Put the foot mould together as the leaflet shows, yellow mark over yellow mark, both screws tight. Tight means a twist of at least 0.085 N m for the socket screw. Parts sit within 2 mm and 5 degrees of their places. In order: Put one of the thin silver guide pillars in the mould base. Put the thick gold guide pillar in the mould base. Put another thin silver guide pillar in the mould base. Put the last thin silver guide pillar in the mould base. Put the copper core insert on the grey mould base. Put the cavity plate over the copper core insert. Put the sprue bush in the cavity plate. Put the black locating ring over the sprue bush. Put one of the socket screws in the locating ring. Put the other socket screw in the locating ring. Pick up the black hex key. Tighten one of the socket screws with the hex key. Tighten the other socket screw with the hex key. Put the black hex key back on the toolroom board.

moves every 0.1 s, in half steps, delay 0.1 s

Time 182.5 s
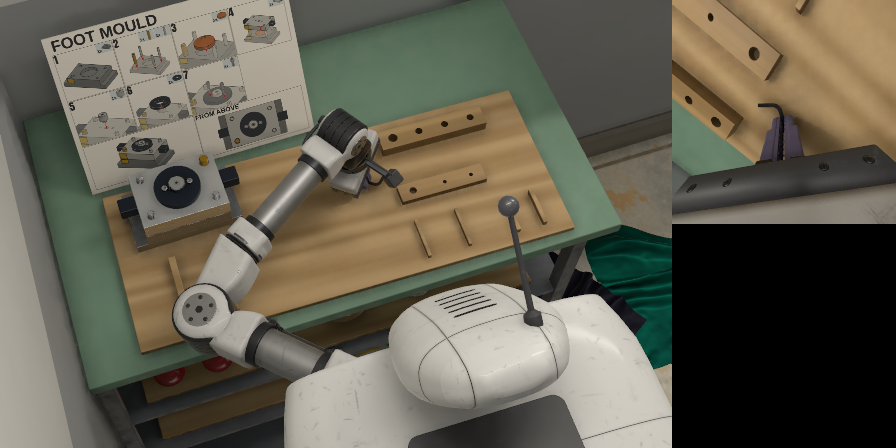C561 R516918500518596521463526411004e454877415

R500502500500500500510
R500502500500500500508
hold
hold
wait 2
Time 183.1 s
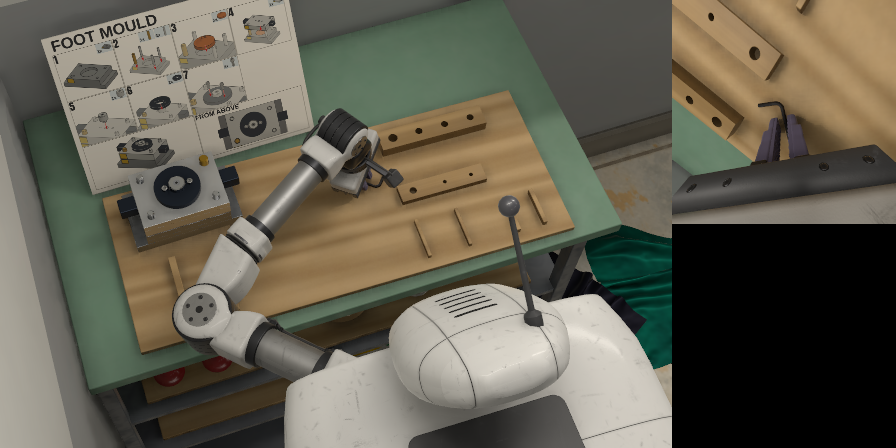C561 R516918500518596521463527411012e454877415

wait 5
R497498497
R496490494
R496476494
R496466494
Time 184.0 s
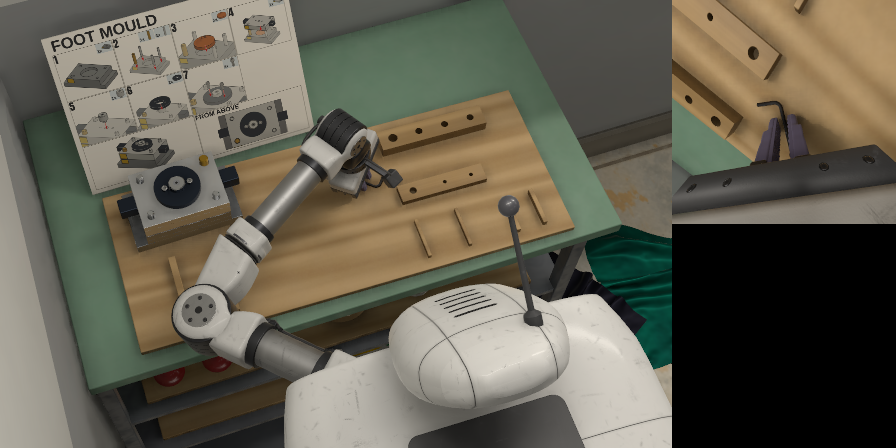C561 R515917500518596521463527411012e453877415

R496470494
R496480494
R497490497
hold
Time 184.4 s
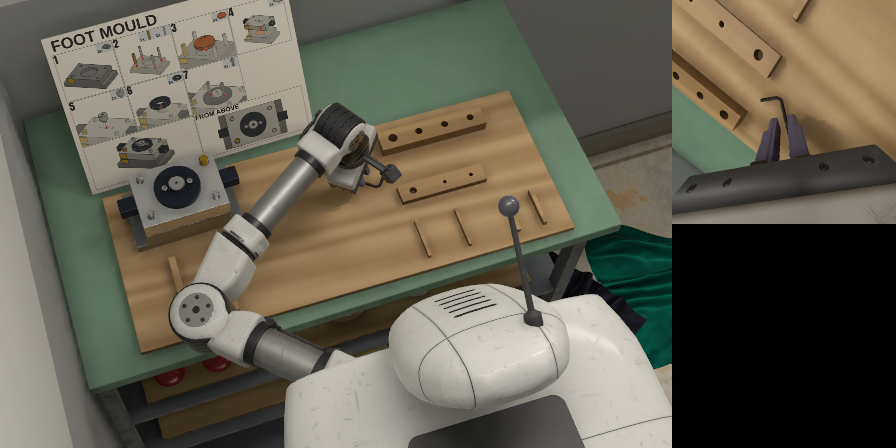C561 R515912499518596521463527411012e453874414

hold
hold
hold
R503494499499494497540
R504486495496488492540
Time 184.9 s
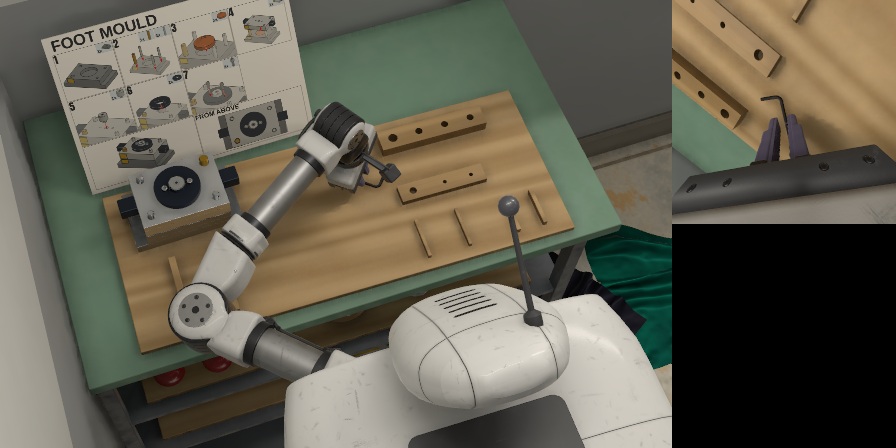C561 R514911499518596521464527411012e452873414

R504474489493480483540
R506462483489470475540
R509450478485460468540
R512442477483454463540
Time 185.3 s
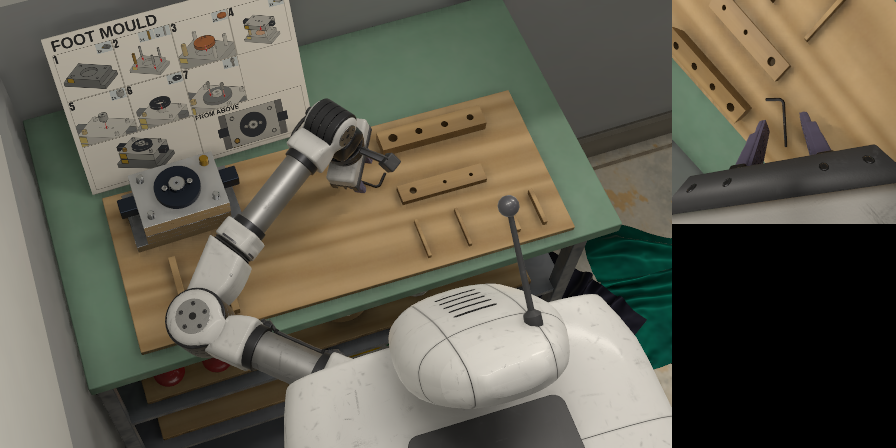C561 R515905496527594519482525405051e452874413

R510438476479450460540
R510438476479450460537
R509442478482456465500
R508452482486464470500
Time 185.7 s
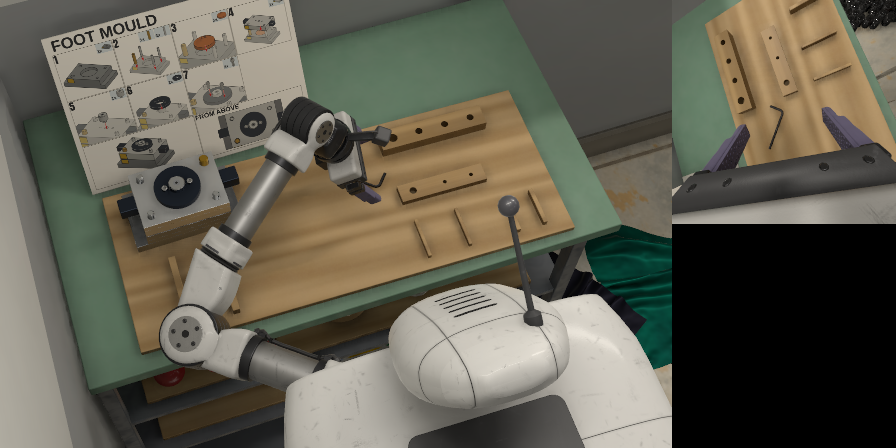C561 R517893491546587520521511403108e450875407

R506466487490474480500
R504480493494482487500
hold
R500498500499498497500
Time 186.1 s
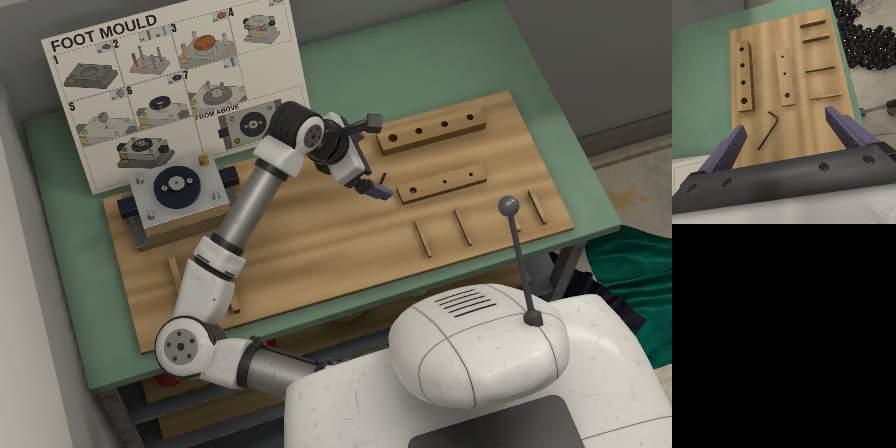C561 R519886489553582523538501407110e448876403

R500500500
hold
hold
hold
